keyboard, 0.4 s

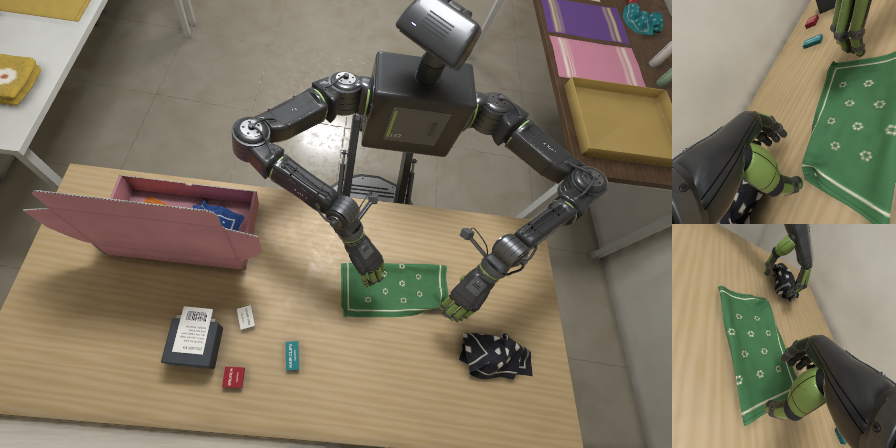R 177 976 334, -1 100 -1, 72 0 -69, 64, tips 15 7 124, 21 86 126, 4 86 126, -13 86 122, -27 89 109. L 416 975 246, 1 100 0, 66 -1 75, 64, tips 15 -7 124, 21 -86 125, 4 -86 125, -13 -87 122, -28 -89 109. Base. Camera 1082, 9 90 42, 100 -10 0

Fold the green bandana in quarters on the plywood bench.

R> d15 f6 w10 q13 x1 L> a22 f4 s4 e14 x1
